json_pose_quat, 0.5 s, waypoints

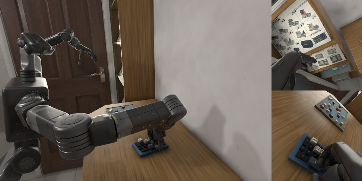R 457 -478 30, -1 -6 -100, 13 99 -6, 8, tips 18 30 107, 18 62 107, 7 44 74, -10 40 65, -21 39 59. L 405 273 310, 0 0 -100, -100 0 0, 96, tips 15 12 123, 21 -106 124, 4 -106 125, -13 -107 122, -28 -104 102. Base. Camera 118 -959 451, 46 84 -29, 87 -49 -5
{"right": {"position": [0.457, -0.478, 0.030], "rotation": [0.003, -0.064, -0.997, 0.030], "gripper": 0.008, "thumb": [0.018, 0.030, 0.107], "index": [0.018, 0.062, 0.107], "middle": [0.007, 0.044, 0.074], "ring": [-0.010, 0.040, 0.065], "little": [-0.021, 0.039, 0.059]}, "left": {"position": [0.405, 0.273, 0.310], "rotation": [0.001, 0.708, -0.707, 0.000], "gripper": 0.096, "thumb": [0.015, 0.012, 0.123], "index": [0.021, -0.106, 0.124], "middle": [0.004, -0.106, 0.125], "ring": [-0.013, -0.107, 0.122], "little": [-0.028, -0.104, 0.102]}, "base": [0.000, 0.000, 0.000]}

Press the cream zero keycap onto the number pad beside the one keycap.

{"right": {"position": [0.457, -0.407, 0.059], "rotation": [0.001, -0.109, -0.994, 0.029], "gripper": 0.022, "thumb": [0.017, 0.021, 0.108], "index": [0.017, 0.073, 0.109], "ring": [-0.010, 0.040, 0.066], "little": [-0.021, 0.039, 0.058]}, "left": {"position": [0.406, 0.272, 0.310]}}
